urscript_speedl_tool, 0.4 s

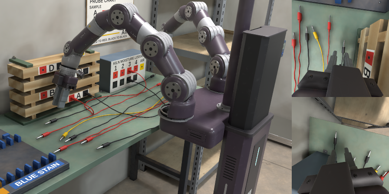R 114 561 1944, -13 97 20, 97 17 -20, 28. L -309 567 1300, -22 94 -27, -76 1 65, 24. Base. Camera 651, 3 37 93, 100 -7 0

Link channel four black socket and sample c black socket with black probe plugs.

speedl(in_tool([0.036, -0.040, 0.046, -0.01, 0.00, 0.06]), a=5) # right
rq_move(180) # right
speedl(in_tool([0.013, 0.037, 0.025, 0.08, 0.05, -0.22]), a=5) # left
rq_move(191) # left
set_base([0.000, 0.000, 0.000])
